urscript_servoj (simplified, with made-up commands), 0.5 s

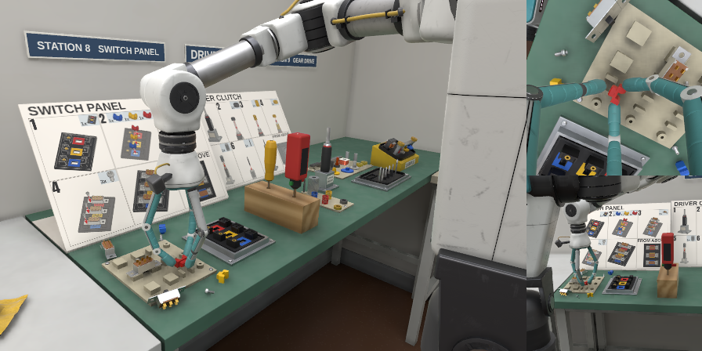R joints 94 31 -114 100 -92 68 -104, 461 -61 35, 0 -1 -100, 99 -13 0, 23, tips 0 -18 199, 16 9 200, -16 9 199. Torso joints 375. Camera 32 340 377, 52 -80 -30, -83 -55 4
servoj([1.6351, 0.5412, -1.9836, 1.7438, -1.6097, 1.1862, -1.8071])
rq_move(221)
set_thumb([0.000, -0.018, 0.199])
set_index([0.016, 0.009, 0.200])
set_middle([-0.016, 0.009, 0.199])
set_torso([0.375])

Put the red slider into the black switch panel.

servoj([1.6306, 0.5438, -1.9895, 1.7831, -1.6320, 1.1817, -1.7652])
rq_move(242)
set_index([0.012, 0.008, 0.199])
set_middle([-0.012, 0.009, 0.198])
